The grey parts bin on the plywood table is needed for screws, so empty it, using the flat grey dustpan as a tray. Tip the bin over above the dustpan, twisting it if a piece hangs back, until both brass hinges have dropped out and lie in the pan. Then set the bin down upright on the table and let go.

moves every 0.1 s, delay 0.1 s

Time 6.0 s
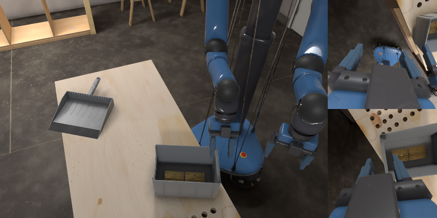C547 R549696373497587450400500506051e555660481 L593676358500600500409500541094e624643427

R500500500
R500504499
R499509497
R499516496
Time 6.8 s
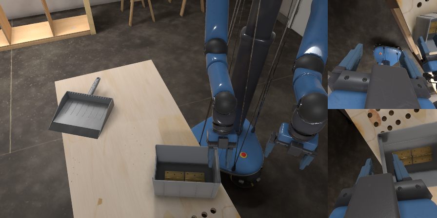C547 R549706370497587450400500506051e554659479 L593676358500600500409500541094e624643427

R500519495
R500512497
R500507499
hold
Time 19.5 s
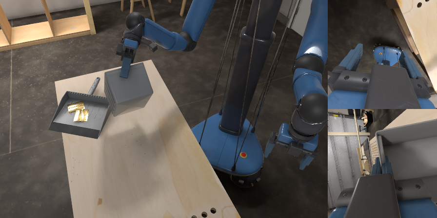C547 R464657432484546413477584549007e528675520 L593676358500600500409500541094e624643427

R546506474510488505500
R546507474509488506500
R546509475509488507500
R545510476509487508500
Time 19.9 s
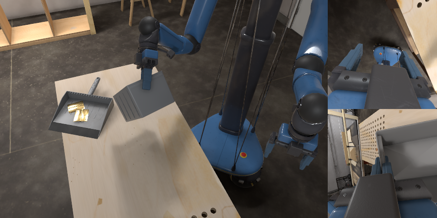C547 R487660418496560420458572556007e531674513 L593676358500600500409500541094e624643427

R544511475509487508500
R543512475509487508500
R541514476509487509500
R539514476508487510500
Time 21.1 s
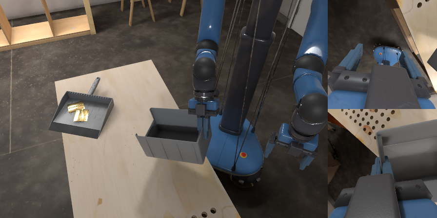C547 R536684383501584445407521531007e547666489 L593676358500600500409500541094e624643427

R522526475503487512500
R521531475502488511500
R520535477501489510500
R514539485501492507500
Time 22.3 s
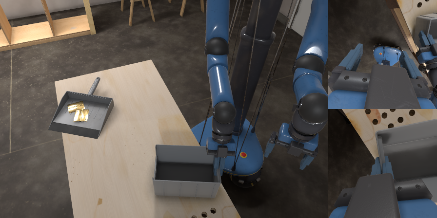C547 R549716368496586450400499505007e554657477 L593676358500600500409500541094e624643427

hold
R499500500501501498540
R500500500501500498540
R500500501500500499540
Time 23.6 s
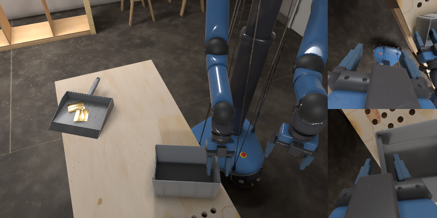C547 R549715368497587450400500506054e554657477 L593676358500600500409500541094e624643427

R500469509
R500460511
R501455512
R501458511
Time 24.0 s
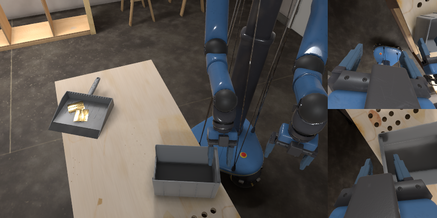C547 R549705371497587450400500506054e554660480 L593676358500600500409500541094e624643427

R501465509
R500475506
R500485504
R500493502
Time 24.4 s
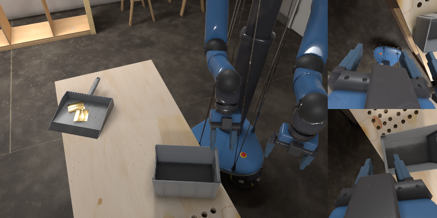C547 R549687376497586450400500506054e554661481 L593676358500600500409500541094e624643427

hold
hold
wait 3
R499500500
hold
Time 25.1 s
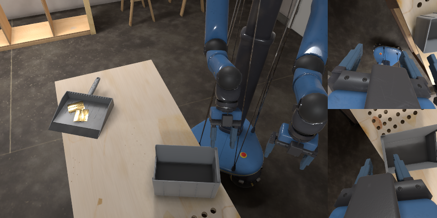C547 R549685376497587450400500506054e554660481 L593676358500600500409500541094e624643427

hold
hold
hold
hold
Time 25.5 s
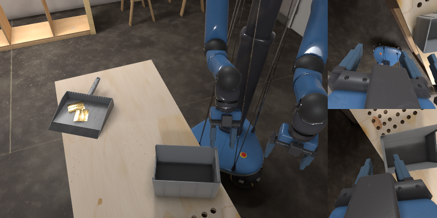C547 R549685376497587450400500506054e554660481 L593676358500600500409500541094e624643427

hold
hold
hold
hold
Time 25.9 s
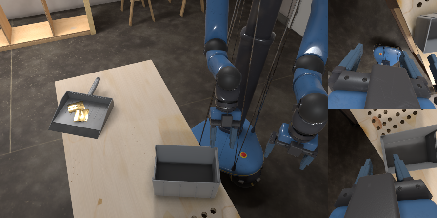C547 R549685376497587450400500506054e554660481 L593676358500600500409500541094e624643427

done
